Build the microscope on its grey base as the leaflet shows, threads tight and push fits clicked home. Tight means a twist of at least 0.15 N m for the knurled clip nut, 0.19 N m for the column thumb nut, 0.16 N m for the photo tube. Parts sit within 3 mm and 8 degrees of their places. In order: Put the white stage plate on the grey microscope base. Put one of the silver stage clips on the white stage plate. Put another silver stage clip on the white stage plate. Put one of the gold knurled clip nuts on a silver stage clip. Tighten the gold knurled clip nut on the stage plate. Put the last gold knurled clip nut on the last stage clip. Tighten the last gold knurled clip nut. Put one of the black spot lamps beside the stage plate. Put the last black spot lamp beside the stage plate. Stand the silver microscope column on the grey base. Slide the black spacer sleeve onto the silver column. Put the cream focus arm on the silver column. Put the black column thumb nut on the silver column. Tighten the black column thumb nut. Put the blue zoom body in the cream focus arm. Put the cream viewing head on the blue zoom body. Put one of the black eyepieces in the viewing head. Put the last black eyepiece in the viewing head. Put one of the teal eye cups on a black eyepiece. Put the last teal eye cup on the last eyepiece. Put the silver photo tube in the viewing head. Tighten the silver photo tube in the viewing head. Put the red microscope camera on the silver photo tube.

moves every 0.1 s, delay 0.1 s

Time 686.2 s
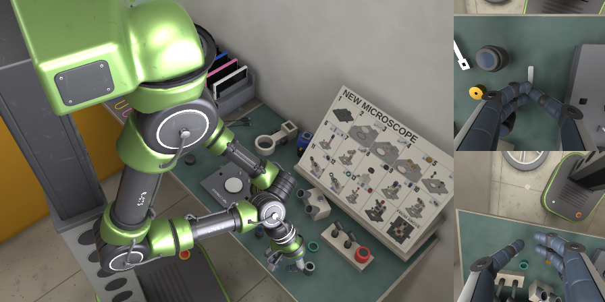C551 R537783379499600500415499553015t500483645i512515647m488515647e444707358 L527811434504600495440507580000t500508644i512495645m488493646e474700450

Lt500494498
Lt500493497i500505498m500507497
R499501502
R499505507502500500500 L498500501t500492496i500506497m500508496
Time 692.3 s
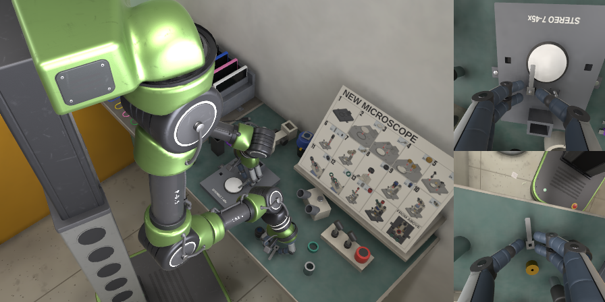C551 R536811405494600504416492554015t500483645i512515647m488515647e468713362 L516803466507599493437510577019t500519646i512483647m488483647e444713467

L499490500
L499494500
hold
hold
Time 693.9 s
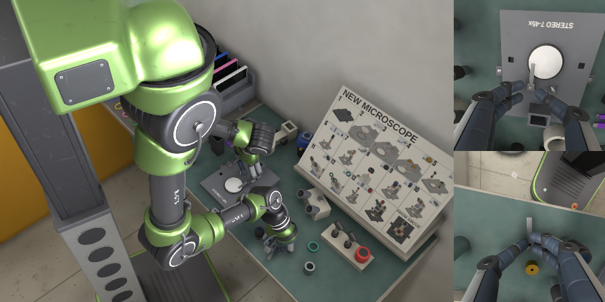C551 R536811405494600504416493554002t500490646i512508647m488509647e468713362 L516800466507599493437510577018t500518646i512484646m488483647e443713468

Rt500508497m500493498
Rt500507498i500496499m500493498
Rt500507497i500495498m500492497
Rt500508497m500491497
Rt500509496i500494497
hold
Rt500510495i500493496m500489496 L498499500t500504500i500496500m500496500
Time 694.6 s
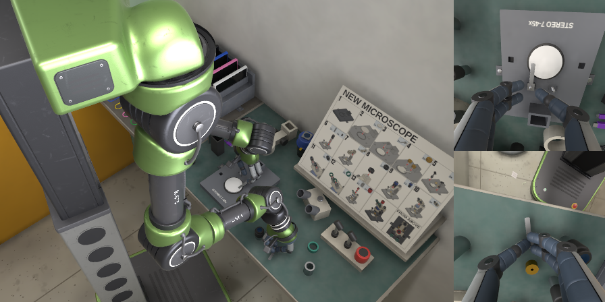C551 R536811406494600504416493554000t500493645i512505646m488508647e468713362 L516800466507599493437510577018t500518646i512484646m488483647e443713468

R499500500t500511494i500492496 L493494504500499499500t500508500i500492500m500492500
R499498500t500512494i500491496m500488495 L485488510
R499492500 L470482520
R500484501t500513493i500490495m500487494 L456481530500498500500
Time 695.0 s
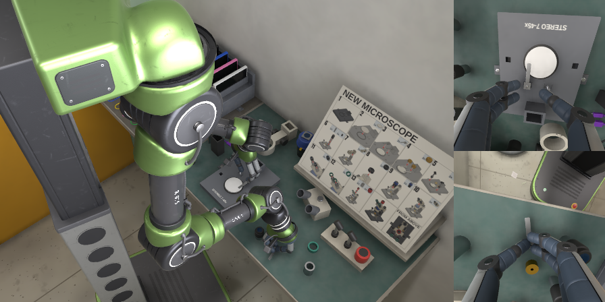C551 R536811405494600504416492554000t500493644i512505646m488508647e468713362 L513797468508599493436511576031t500525646i512477646m488477647e440713468

R500469506502502501500 L445484538500497501500
R498459515505503501500t500515492i500489494m500485493 L439489542500497501500
R490457533506505501500 L437494544501497502500
R481464549505506501500t500516491i500487493m500484492 L437497546502497502500
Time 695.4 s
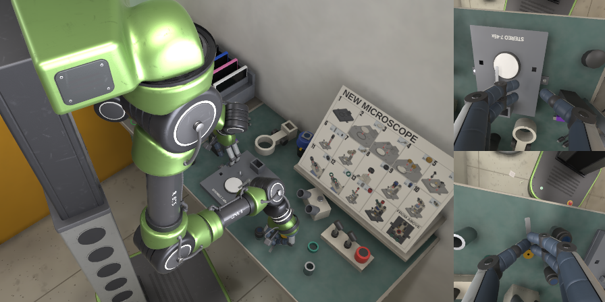C551 R536800409493599508417490555000t500493644i512505646m488509647e466713360 L495792481508599492434511574033t500526646i512476646m488475647e422714469

R474475562504506501500 L439499549502496502500
R470484568503507501500t500518490i500486493m500483492 L442500551502496502500
R469492571503507501500 L446501555502495503500
R468497571502507501500 L449502559502495503500
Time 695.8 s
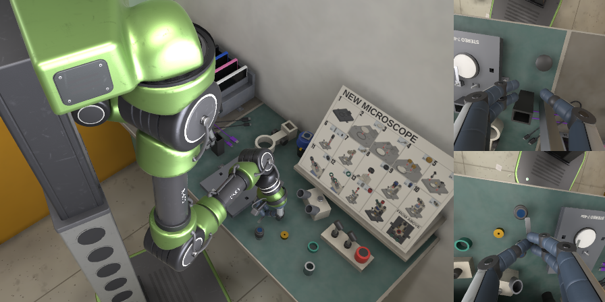C551 R527792429494599512422487561000t500494644i512505646m488509647e471713361 L475792498506600493430509571033t500526646i512476646m488475647e406712463

R468501571501507501500 L453503563503494503500
R468504572499507502500 L455503565503493502500
R470508571498507502500 L457503566503493502500
R472511567497507503500 L458503567502493502500
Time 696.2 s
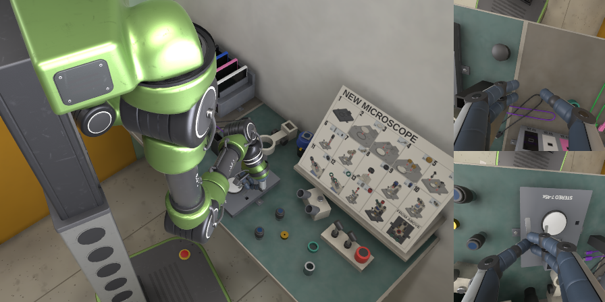C551 R517793454494599513427487567000t500494644i512505646m488509647e480714376 L458793519504600495425506566033t500526646i512476646m488475647e409711453

R476514555497506503500 L458502568502493502500
R482516541497506502500 L458501568502493502500
R489514524 L459501568502493502500
R494510512499503501500 L459501567502492502500
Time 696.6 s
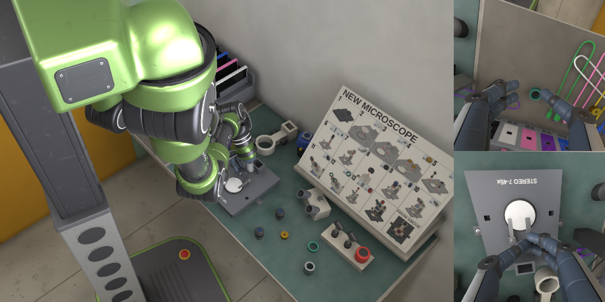C551 R509798473493599509433488573000t500494644i512505646m488509647e484709402 L442794545502600497419504559033t500526646i512476646m488475647e424714459

R497505504 L459502567502492501500
L459503567502492501500
L460508567502493501500
L462513563502493502500
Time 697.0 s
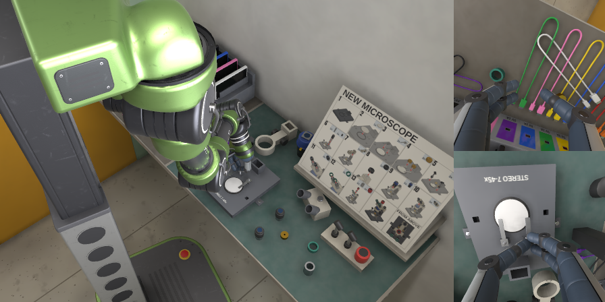C551 R508800474492599509434488574000t500494644i512505646m488509647e485708404 L430795564502600498415503552033t500526646i512476646m488475647e428714472

L469518551502493501500
L478520537502494501500
L487517522
L493511511501498501500
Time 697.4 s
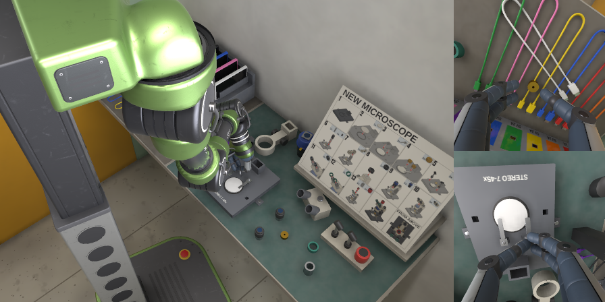C551 R508800474492599509434488574000t500494644i512505646m488509647e485708404 L420802581501600499411501545033t500526646i512476646m488475647e429711493

L497505504
hold
hold
hold
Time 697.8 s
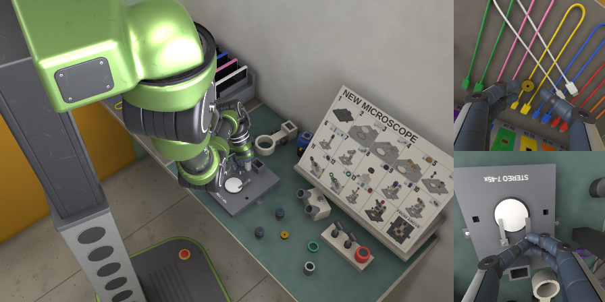C551 R508800474492599509434488574000t500494644i512505646m488509647e485708404 L419804583500600500410500544033t500526646i512476646m488475647e429710498

hold
L500499499
L500499498
hold
L500499498
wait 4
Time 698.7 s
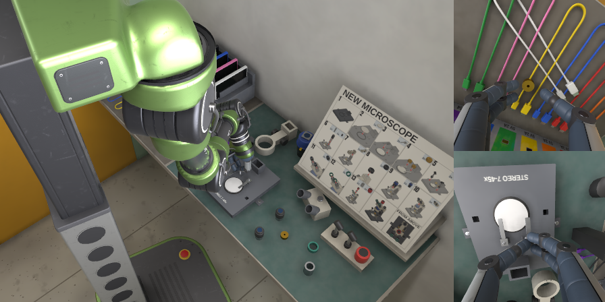C551 R508800474492599509434488574000t500494644i512505646m488509647e485708404 L419804583500600500410500544033t500526646i512476646m488475647e430710498

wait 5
R501500498499499502500
R503502498498498506500
R505503497498497508500
R503505498498497507500
R501505498
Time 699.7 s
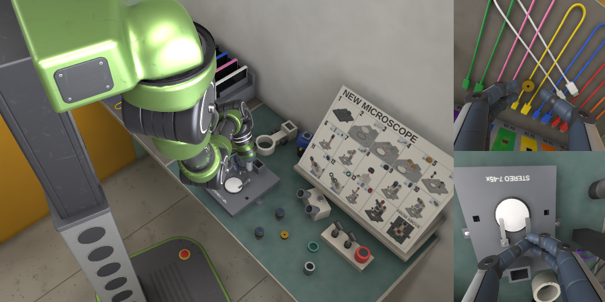C551 R509800474487599507434486573000t500494644i512505646m488509647e486707406 L419804583500600500410500544033t500526646i512476646m488475647e430710498

R500505499
R500506499
R499506498
R499508498
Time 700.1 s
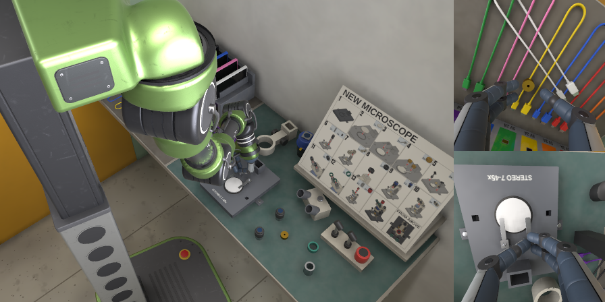C551 R509802474483598506433484572000t500494644i512505646m488509647e487706408 L419804583500600500410500544033t500526646i512476646m488475647e430710498

R499509498
R499511498
R499511498
R498510498
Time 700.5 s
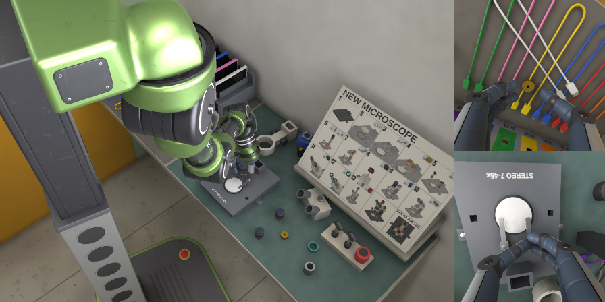C551 R509804474483598506433484572000t500494644i512505646m488509647e488705409 L419804583500600500410500544033t500526646i512476646m488475647e430710498

R498510498
hold
R500499499
R499499499
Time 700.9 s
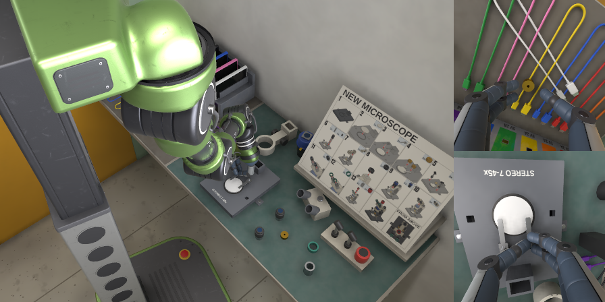C551 R509806474484598506433484572000t500494644i512505646m488509647e488705411 L419804583500600500410500544033t500526646i512476646m488475647e430710498

hold
hold
hold
hold
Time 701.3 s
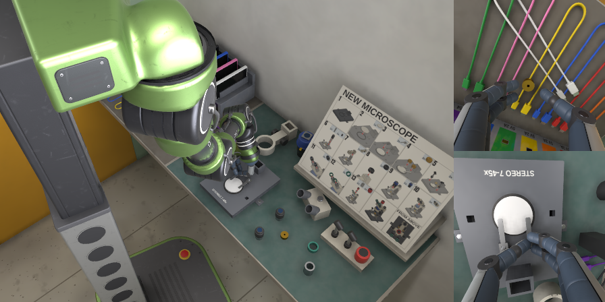C551 R509806474483598506433484572000t500494644i512505646m488509647e488705410 L419804583500600500410500544033t500526646i512476646m488475647e430710498

Ri500486492m500482491
Rt500513493i500490494m500487493
R498499498t500498498i500504498m500500497
Rt500484501i500516500m500513499
Rt500480502i500520501m500516500
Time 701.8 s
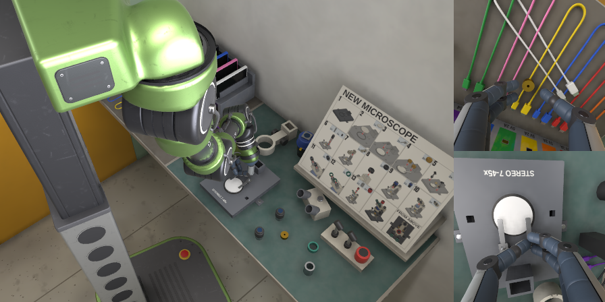C551 R509806474483598506433484572003t500490643i512509645m488511645e488705410 L419804583500600500410500544033t500526646i512476646m488475647e430710498

Rm500515501
Ri500508501m500507501
hold
hold
